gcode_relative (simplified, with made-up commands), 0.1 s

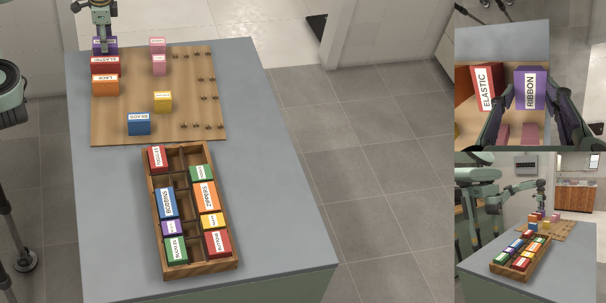R 512 313 953, 0 0 -100, 10 100 0, 53. Base. Camera 462 -1129 2136, 21 61 -76, 97 -23 8

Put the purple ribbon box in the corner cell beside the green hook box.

G91 G1 X0.7 Y-1.0 Z13.8 A0.0 B0.0 C-0.3 S43.4
